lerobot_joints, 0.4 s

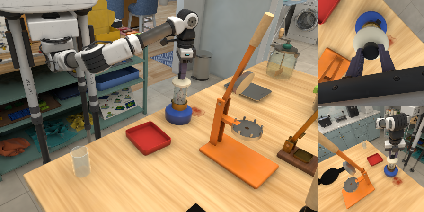R joints -9 107 -74 74 -77 109 -160, 620 427 1120, 0 1 -100, -93 38 1, 30. Torso joints 627. Camera 1432 -127 1565, -74 41 -53, 46 89 4
{"j1.pos": -9.3, "j2.pos": 106.6, "j3.pos": -74.5, "j4.pos": 73.8, "j5.pos": -77.4, "j6.pos": 108.5, "j7.pos": -160.1, "grip.pos": 27, "t1.pos": 627.0}

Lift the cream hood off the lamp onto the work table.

{"j1.pos": -9.9, "j2.pos": 107.7, "j3.pos": -74.1, "j4.pos": 72.7, "j5.pos": -76.9, "j6.pos": 109.2, "j7.pos": -160.0, "grip.pos": 0, "t1.pos": 627.1}
